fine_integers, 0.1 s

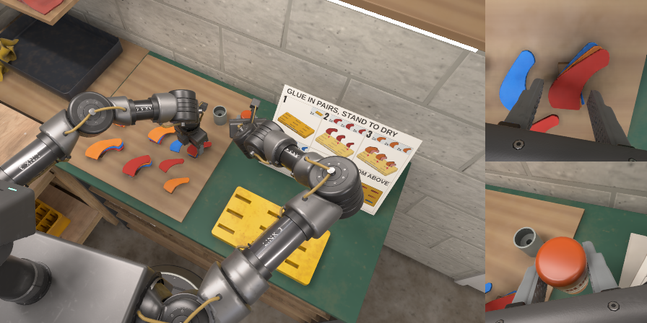R 681 -198 159, 72 25 -64, 33 -94 0, 39. L 593 -37 44, -1 0 -100, -42 -91 0, 52. Base. Camera 75 -356 1116, 43 12 -90, 29 -96 1
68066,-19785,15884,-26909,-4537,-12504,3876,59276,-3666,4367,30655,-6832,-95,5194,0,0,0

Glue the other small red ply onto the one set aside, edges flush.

67986,-19776,15909,-26906,-4541,-12511,2890,59203,-3634,3997,30662,-6844,-48,5194,-4,0,1
